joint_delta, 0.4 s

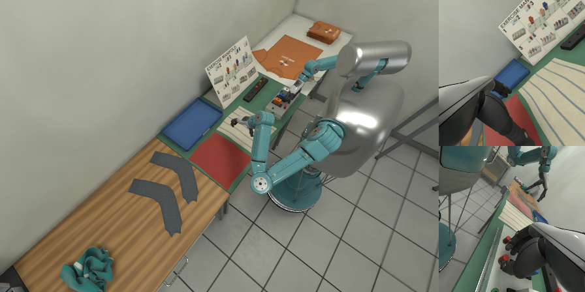R joints 35 67 -47 134 77 -53 -22, 340 -170 78, 2 7 -100, 26 96 7, 22, tips 15 28 124, 24 65 125, 6 65 125. L joints 35 55 -24 140 42 -96 52, 425 259 158, 0 0 -100, -100 0 0, 96, tips 15 12 123, 21 -106 124, 4 -106 125. Torso joints 285. Base. Camera 141 807 1064, 31 -37 -87, -78 -62 -1

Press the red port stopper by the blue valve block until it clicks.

R506501503504506495504501t500501500i500500500m500500500
